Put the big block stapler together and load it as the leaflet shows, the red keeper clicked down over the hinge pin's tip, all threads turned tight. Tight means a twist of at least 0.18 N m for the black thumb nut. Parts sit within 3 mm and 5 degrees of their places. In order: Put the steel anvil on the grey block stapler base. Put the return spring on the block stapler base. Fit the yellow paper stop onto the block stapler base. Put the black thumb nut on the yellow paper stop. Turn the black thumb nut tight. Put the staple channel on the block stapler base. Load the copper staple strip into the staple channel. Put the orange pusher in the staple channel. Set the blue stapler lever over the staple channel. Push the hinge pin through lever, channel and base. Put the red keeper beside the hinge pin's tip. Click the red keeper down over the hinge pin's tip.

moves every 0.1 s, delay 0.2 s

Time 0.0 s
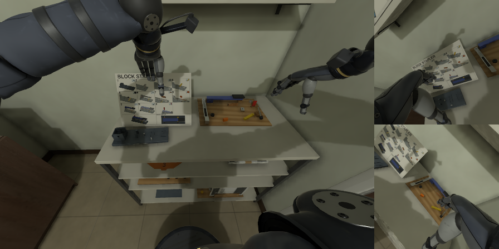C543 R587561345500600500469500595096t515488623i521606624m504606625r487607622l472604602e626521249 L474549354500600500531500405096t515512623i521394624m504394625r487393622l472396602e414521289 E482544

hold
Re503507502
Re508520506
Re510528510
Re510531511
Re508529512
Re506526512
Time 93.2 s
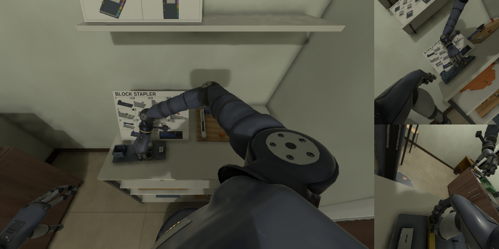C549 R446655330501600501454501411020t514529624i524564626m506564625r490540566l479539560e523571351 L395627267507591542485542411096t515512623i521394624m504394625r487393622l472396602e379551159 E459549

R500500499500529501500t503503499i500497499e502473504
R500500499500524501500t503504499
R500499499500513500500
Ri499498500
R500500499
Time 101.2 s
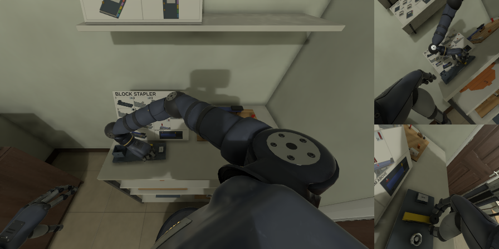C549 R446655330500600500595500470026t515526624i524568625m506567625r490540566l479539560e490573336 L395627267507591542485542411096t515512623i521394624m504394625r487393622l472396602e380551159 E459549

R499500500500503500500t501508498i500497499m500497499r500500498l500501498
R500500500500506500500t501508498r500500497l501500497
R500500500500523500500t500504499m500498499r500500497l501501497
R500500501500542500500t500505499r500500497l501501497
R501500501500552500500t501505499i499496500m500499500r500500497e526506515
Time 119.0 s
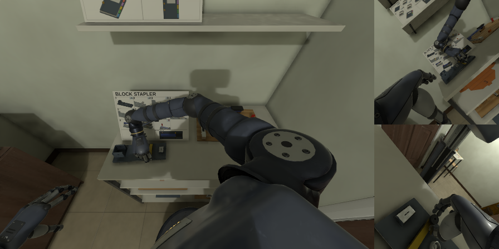C549 R446655330499600499542499409029t515525624i524569625m506569625r490540566l479539560e504579342 L395628267507591542485542411096t515512623i521394624m504394625r487393622l472396602e380551159 E459549

R500499501501452500500
R500499501501472500500
hold
hold
R501501501501500500500
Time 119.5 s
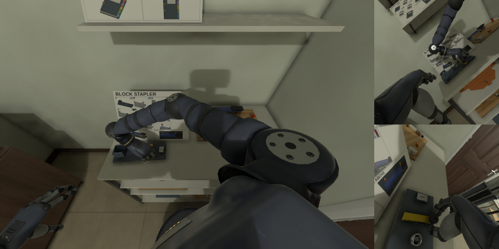C549 R446655330500600499595500470029t515525624i524569625m506569625r490540566l479539560e491574336 L395628267507591542485543411096t515512623i521394624m504394625r487393622l472396602e380551160 E459549

R500500500
hold
hold
R501500500500501500500t500502500i500499500m500498500
R500500500500502500500t501503500
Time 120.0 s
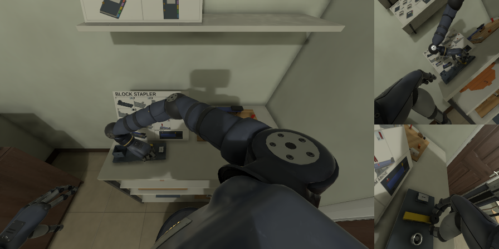C549 R446655330500600500596500471029t515525624i524569625m506569625r490540566l479539560e490574336 L395628267507591542485542411096t515512623i521394624m504394625r487393622l472396602e380551160 E459549

R500500500500502500500t501511498i499496499m500495498r500500499l500500499
R500500500500502500500t500502500i500499500m500499500r500500501l501500500
R500500500500503500500t501508498i500496500m500495499r500500499l500500499
R501500500500506500500t501512497i499494499m500494499r500500497l501500497
R501500500500523500500t501511497m500495498
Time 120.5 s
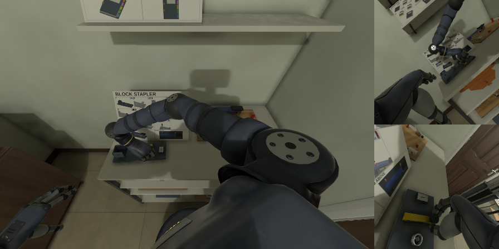C549 R446655330500600500595500468022t515530624i524567625m506566625r490540566l479539559e491574336 L395628267507591542485542411096t515512623i521394624m504394625r487393622l472396602e380551159 E459549

R500500501500542500500t501509498i499495499m500496499r500500497e516506509
R500501501500551500500t501506498i500497499m500498499r500500497l501501498
R501500500500553500500t501503500i500498500m500500501l501500498e533505518
R501500500500553500500t501502500r500501497l500500498
R501500500500553501500t502502500i500499500m500501500l500501499
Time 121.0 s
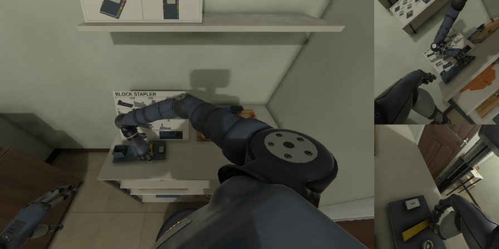C549 R446655330500600500558500418018t514531624i524566625m506563624r490540561l479540555e497577339 L395628267507591542485542411096t515512623i521394624m504394625r487393622l472396602e380551159 E459549

R501501500500554501500t503501500r500501500l500501500e550500518
R502500500500554501500t503500500i500501500r500500502l500500501
R502500500500553501500t502500500r500500503l500499502
R501500500499551501500l500499502e544493509
R500500499499543501500t501501500r500500502l501500502
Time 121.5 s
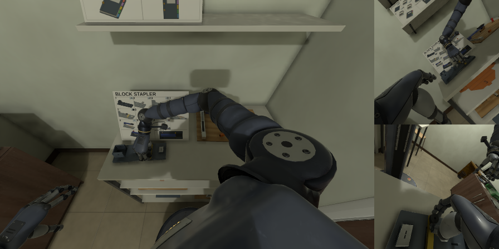C549 R446655331501600501463501407021t514529624i524566625m506564625r490541561l479540555e521577349 L395628266507591542485542411096t515512623i521394624m504394625r487393622l472396602e380551159 E459549

R500500499500535501500t500501500r500500502e519482506
R501500499501531500500l500500502
R500499499500524500500t500499500i500499500m500501501r500500502
R500499498499512501500r500500502l500500502
Rt501500500
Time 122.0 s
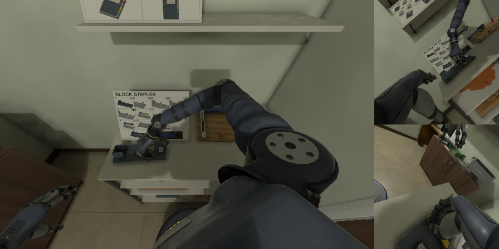C549 R446656331501600500411501454022t514529624i524566625m507565625r490541564l479540558e535570353 L395628267507591542485542411096t515512623i521394624m504394625r487393622l472396602e380551159 E459549

Rt502501500r500499501
hold
R500500500t502498500i500504500m500503500l500499500
R500500500500499500500t502497499
R500500500500498500500i500503500
R500500500500497500500t500499500m500501500
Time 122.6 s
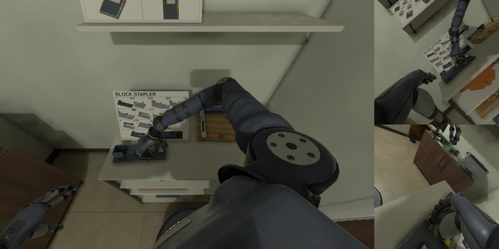C549 R446655330500600499409500459026t515526625i524567625m507567626r490540566l478539559e536569353 L395628267507591542485542411096t515512623i521394624m504394625r487393622l472396602e380551159 E459549

R500500500501492500500
R500501500501480499500e498519495
R500501500500470499500e494526493
R500500500499464500500t499500500
R499499500500456501500
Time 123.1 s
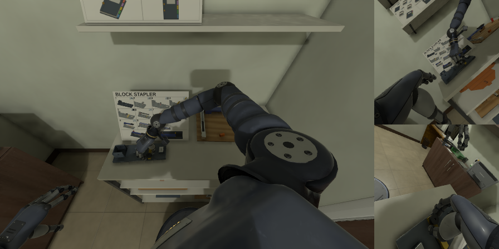C549 R446656330501600500420501440030t516524624i524569625m507569626r490540566l478539559e535573352 L395628267507591542485542411096t515512623i521394624m504394625r487393622l472396602e380551160 E459549

R499500500500450500500
R499500499500447500500
R499499499500446500500e449499486
R500500500500446500500
R500500500501446499500e451493482
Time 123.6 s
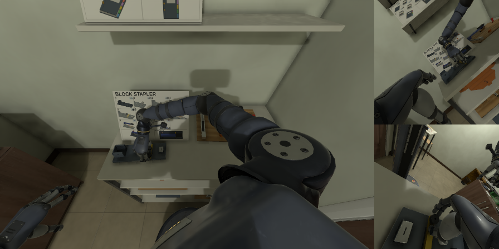C549 R446655330499600499493499400030t515524624i524569625m507569626r490540566l478539559e519580347 L395628267507591542485542411096t515512623i521394624m504394625r487393622l472396602e380551159 E459549

R500500500502446499500
R500500501501446500500e462489483
R500500501501446500500
R501500502502452500500e479488490
R501500501501472499500
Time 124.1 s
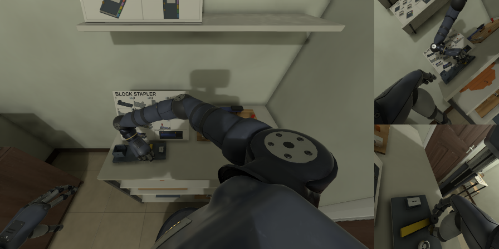C549 R446655330500600499580500440030t515524624i524569625m507569626r490540566l478539559e496577339 L395628267507591542485542411096t515512623i521394624m504394625r487393622l472396602e380551159 E459549

R500500501501491499500
R500500501501499500500
hold
hold
R500500500500501500500t500501500i500499500m500499500
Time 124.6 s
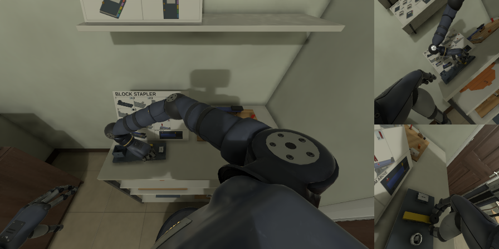C549 R446655330500600500596500471030t515524624i524569625m507569626r490540566l478539559e490574336 L395628267507591542485542411096t515512623i521394624m504394625r487393622l472396602e380551159 E459549

R500500500500502500500t501507499i500497500m500496499
R500500500500503500500t500503500m500497500
Rt500506499i499497499m500496499
R501500500500502500500t501513496i499493498m499493497r500500497l501501498
R501500500500506500500t500501500i500499500m500499500r500501500l501500500
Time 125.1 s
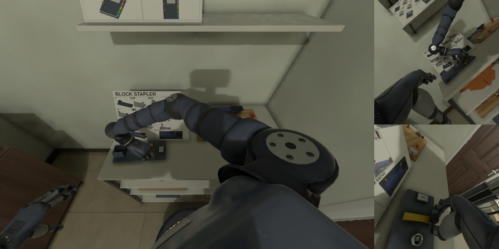C549 R446655330500600500595500468023t515528624i524567625m507566625r490540566l478539559e490574336 L395628267507591542485542411096t515512623i521394624m504394625r487393622l472396602e380551159 E459549

R500500500500524500500t500504499i500498500m500498500r500501499l500501499
R500500500500542500500t501505499i500498500r500500497l500500497e517506509
R500500501500551500500i500497499m500497499r500500497l501500497
R500500501500553500500t501504499r500500497l501500498
R501500500500553500500t501502500i499499500m500498500r500501498l500501498e541505519
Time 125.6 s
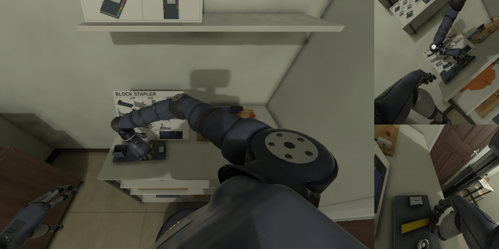C549 R446655330500600500573500431020t515530624i524565625m506564625r490540563l479539557e494576338 L395628267507591542485542411096t515512623i521394624m504394625r487393622l472396602e380551159 E459549

R501500500500553501500t501501500m500499500l500501499
R500500500500554501500r499501500e550500518
R501500500500554501500t501501500l500500501
R501500500500553501500m500500499r500500502l500499502e549495512
R501500500500551501500i501500500
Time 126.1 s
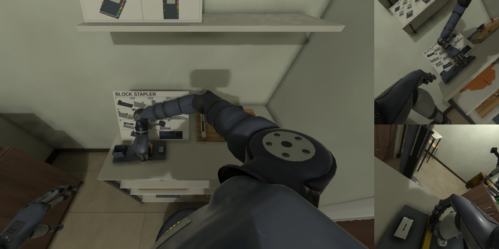C549 R446655330501600500482501402021t515529624i523565625m507564625r490541561l479540555e515578347 L395628267507591542485542411096t515512623i521394624m504394625r487393622l472396602e380551159 E459549

R500500500500543501500t501501500r500500502l500499502e529485508
R500500500500535501500m500500501
R500500500500531500500r500500502
R500500499500524500500t501500500l501500501
R500499498500512501500i499500500
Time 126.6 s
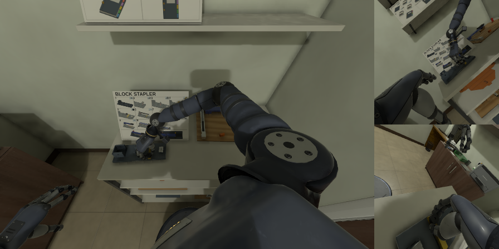C549 R446655331501600500416501445021t515528624i524565625m507564625r490541563l478539557e534572352 L395627267507591542485542411096t515512623i521394624m504394625r487393622l472396602e380551159 E459549

Rt500501500
Rt500501500m500502500r500499502l500500502
R500500500
Rt500497500i500504500m500505500l500500501
R500500500500499500500
R500500500500498500500
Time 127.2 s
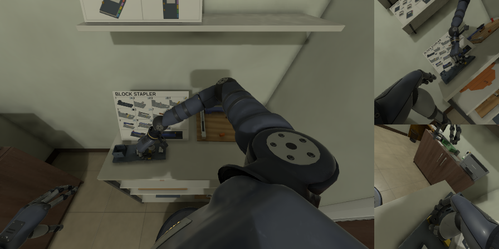C549 R446655330500600500409500459023t515527625i523565625m507565626r490540566l479539560e536569353 L395627267507591542485542411096t515512623i521394624m504394625r487393622l472396602e380551159 E459549

R500500500500497500500
R500500500500492500500
R500501500500480499500e498518495
R500500500500470500500e494525493
R500500500499464500500
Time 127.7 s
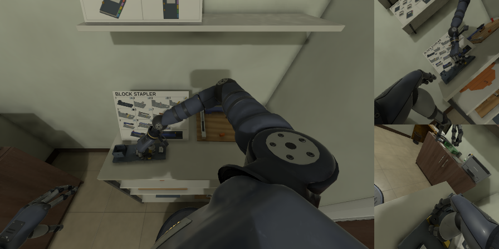C549 R446655330500600500411500453030t515524625i523569625m507569626r490540566l479539560e536570353 L395627267507591542485542411096t515512623i521394624m504394625r487393622l472396602e380551159 E459549

R500500500500456500500
R499500499500450500500
R499500499500447500500
R499500500500446500500e448498486
R500500500501446500500
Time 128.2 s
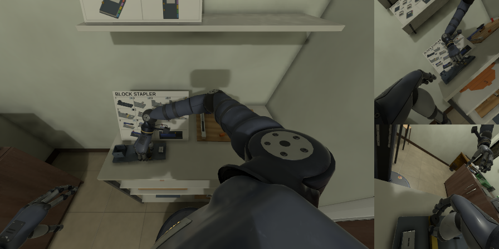C549 R446655330500600500464500407030t515524625i523569625m507569626r490540566l479539560e524580349 L395627266507591542485542411096t515512623i521394624m504394625r487393622l472396602e379551159 E459549

R500500500501446500500
R500500501501446500500e457493482
R500500501501446499500
R500500501502446499500e468487485
R500500501501452500500
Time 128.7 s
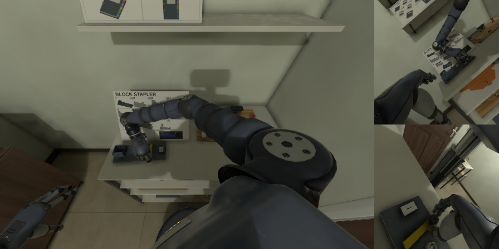C549 R446656330499600499559500419030t515524625i523569625m507569626r490540566l479539560e500579340 L395628267507591542485542411096t515512623i521394624m504394625r487393622l472396602e380551159 E459549

R500499501501472500500
hold
R500500501501499500500
hold
Rt500502500i500499500m500499500
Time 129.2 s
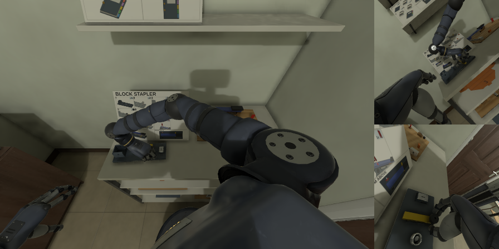C549 R446655330500600499596500471030t515524625i523569625m507569626r490540566l479539560e491574336 L395628267507591542485542411096t515512623i521394624m504394625r487393622l472396602e380551160 E459549

R500500500500501500500t501508499i500497500m500496499r500500499l500500499
R501500500500502500500t500504500i500496500m500496500r500501500l501500500
R501500501500503500500t500508498i500497499m500496499r500500499l500500499
R500500500500503500500t500508498i500496499m500496499r500500497l500500497
R500500500500502500500t500505499i500498500m500498499l500500497
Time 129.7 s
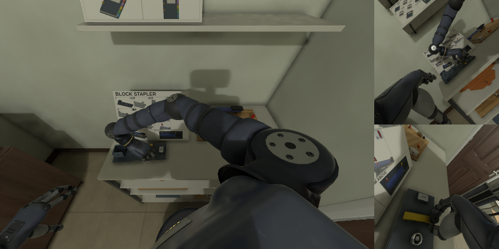C549 R446655330500600500595500470022t515529624i523567625m507566625r490540566l479539559e491575336 L395627267507591542485542411096t515512623i521394624m504394625r487393622l472396602e380551159 E459549

R500500500500508500500t501503500r500500497
R500500500500527500500t501502500r500500497l501501498e509503505
R500500500500545500500i500499499r500501498l500501498
R501500501500553500500m500499500
R501500501500553500500t500501499e535505518
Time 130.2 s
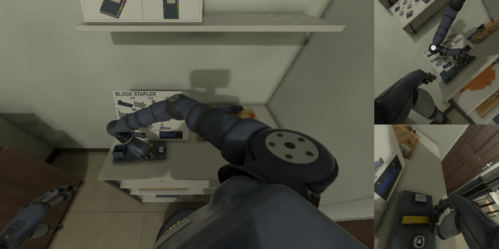C549 R446655330500600500587500451020t515530624i524566626m507565625r490540562l479539556e492575337 L395627267507591542485542411096t515512623i521394624m504394625r487393622l472396602e380551160 E459549

R501500500500553500500i499500500m500501500r499500501l500500501
R500500500500553500500t501500500l500500502e546502518
R501500500500553501500t501502500m499500500r500500502
R502500500500553501500t502505500i500498500m500498500r500500501e552497515
R502500500500554501500t502506499r500501499l501500499
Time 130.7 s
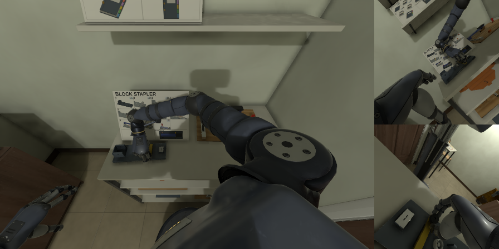C549 R446655330501600500508500400021t514529624i523566625m507565625r490541562l478540556e511578346 L395628267507591542485542411096t515512623i521394624m504394625r487393622l472396602e380551159 E459549

R501500500500551501500t502504499r500501498l501500498
R501500499500541501500e528486507
R501500499500533501500t502502500
R500500499500530500500t502501500i500499500r500500501l500500501
R500500498500522501500r500499502e503483504
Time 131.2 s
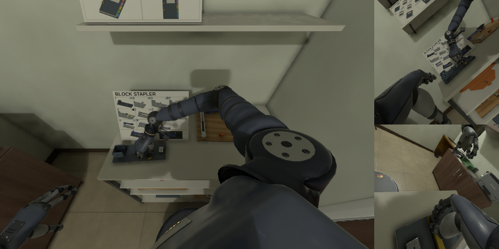C549 R446655331501600500430501429019t514531624i524565625m507564625r490541561l479540555e533575351 L395627267507591542485542411096t515512623i521394624m504394625r487393622l472396602e379551159 E459549

Rm500501500l500499502
Rt502502500r500499502
R500500498l500500502
Rt502502500
Rt502501500i500501500m500501500r500500501
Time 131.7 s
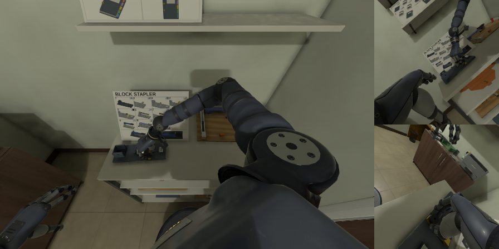C549 R446655331500600500409500460021t513529625i524565625m507564625r490540564l479539557e536569353 L395628266507591542485542411096t515512623i521394624m504394625r487393622l472396602e380551159 E459549

R501500499500498500500t502499500i500502500m500502500r500500501l500500501
R500500499500497500500t502497499i500504500m500504500r500500502
R500500499500497500500t502496499m500504500l500500501
R500500500501490499500t501497500e501512497
R500500500501477499500e499524494
R500501500500469500500l501499501
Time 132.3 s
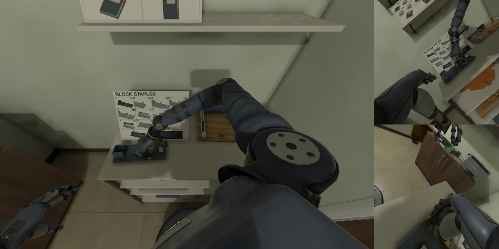C549 R446655330500600500411500455028t515525624i524568625m507568625r490540566l478540559e536569353 L395628267507591542485542411096t515512623i521394624m504394625r487393622l472396602e380551159 E459549

R500500500499463500500
R499499500500455500500
R499500499500448500500
R499500499500446500500
R499500500500446500500e448497486
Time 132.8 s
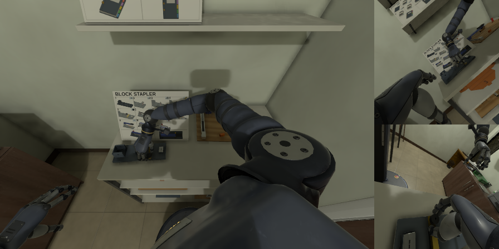C549 R446655330500600500459500409030t515524624i524569625m507569625r490540566l479539560e528579350 L395627267507591542485542411096t515512623i521394624m504394625r487393622l472396602e379551159 E459549

R500500501500446500500
R500500500501446499500e452494481
R500500500501446499500e457490481
R500500501501446500500
R500500501502446500500e472489486
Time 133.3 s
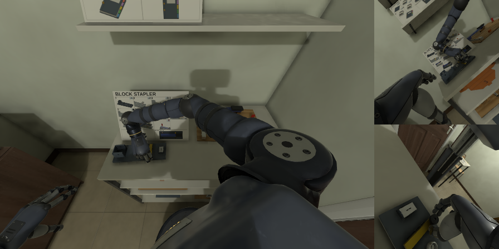C549 R446655330500600499554499416030t515524624i524569625m507569625r490540566l479539560e503579342 L395628266507591542485542411096t515512623i521394624m504394625r487393622l472396602e380551159 E459549

R501500501502456500500
R500500502501477499500
R500500502501493499500
R500500501501499500500
hold
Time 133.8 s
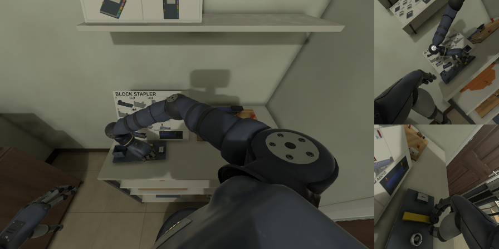C549 R446655330500600499596499471030t515524624i524569625m507569625r490540566l479539560e491575336 L395628267507591542485542411096t515512623i521394624m504394625r487393622l472396602e380551160 E459549

hold
R500500500500501500500t500501500
R500500500500502500500t500509498i500496499m500497499r500500499l500500499
R501500500500503500500t500504500i500497500m500497500r499500500
Rt500507499i500497500m500497500
R500500500500502500500t501515496i499493499m499494498r500501498l500501498
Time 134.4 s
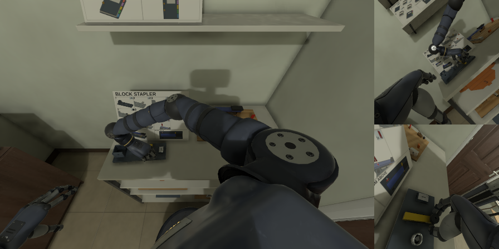C549 R446655330500600500595500470027t515526624i524568625m507569625r490540566l479539560e490575336 L395628267507591542485542411096t515512623i521394624m504394625r487393622l472396602e380551159 E459549

R500500500500506500500i499494498m499494498r500500497l501500497
R500500500500524500500t501510497m500496499l501501497
R501500500500542500500r500500497l501501498e517506509
R501500500500551500500t502508498i499495499r500500497l500500498
R501500500500553500500t502508498m500498499l500500498
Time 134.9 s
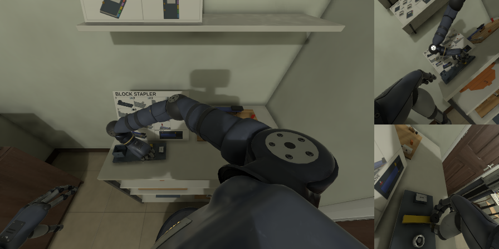C549 R446655330500600500589500454018t514532623i524565625m506564624r490540563l479539557e492576337 L395628267507591542485542411096t515512623i521394624m504394625r487393622l472396602e380551159 E459549

R501500500500553501500r500501497l500500498e541504520
R500500500500553501500m500498500r500501497l500501498
R500500499500554500500t501508498i500496499l500501498
R500500499500554501500t501507498m500499500r500501498l500501498e551499515
R500500500500553501500t501506499i500497500
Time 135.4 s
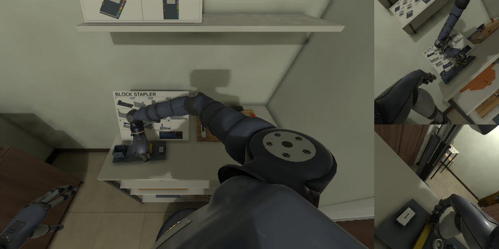C549 R446656330500600501512501401019t515531624i523565625m506564624r490541559l479540553e510579345 L395628267507591542485542411096t515512623i521394624m504394625r487393622l472396602e380551159 E459549

R500500499499551501500t501505499i499498500r500501499
R500499499499544501500t500504499m499500500r500501500e531485508
R500500499500536500500t501504499i499499499m500501500l501500501
R499500500500532500500t501503500i500500499r500500502l501500502
R499500500500524501500l501499502
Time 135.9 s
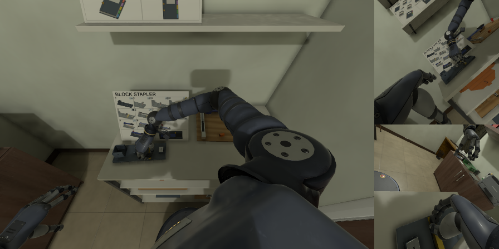C549 R446656330500600500427500431020t514529624i523564625m506564624r490542557l478541551e533575351 L395628267507591542485542411096t515512623i521394624m504394625r487393622l472396602e379551159 E459549

R500499499500511501500t502506499i500499500m500499500r500499502l500499502
R500500499t503507498
Rt503508498i500498500m500498500r500500499l500500499
Rt503506499m500499500
Rt501503500i500499500r500501500l500501500
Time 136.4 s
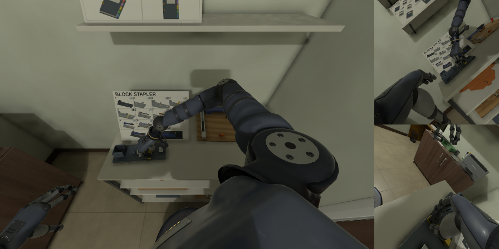C549 R446655330500600500409500459021t513529624i524565625m506564625r490541559l479540554e536570353 L395628266507591542485542411096t515512623i521394624m504394625r487393622l472396602e379551159 E459549

R499500500500499500500t499500500i500501500m500501500r500500501l500500501
R499500500500498500500t500499500i500502500m500502500
R499500500500497499500t500498500i500504500m500504500
R500501500500490499500t501498500i500502500m500503500
R500501500500479500500e497519495
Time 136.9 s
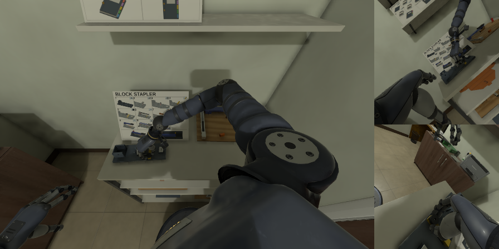C549 R446655330500600500409500458024t513527625i524566625m506565625r490541559l478540554e536570353 L395628267507591542485542411096t515512623i521394624m504394625r487393622l472396602e380551159 E459549

R500500500500470500500e495530491
R500500500500463500500t501499500i500501500r500500502l501499502e485528490
R500500500500456500500m500501500r499500503l501499504
R499500500500460500500r499500503
R499500500500478500500r500500502l500500503
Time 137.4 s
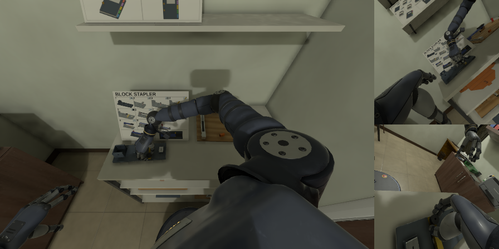C549 R446656330500600500441500419028t514525625i524568625m506568625r490541561l479540555e533580349 L395628267507591542485542411096t515512623i521394624m504394625r487393622l472396602e379551159 E459549

R500500500r500500502
Rr500500502
R501500500500500500500m500500501l500500501
Rr500499501
Rr500499501
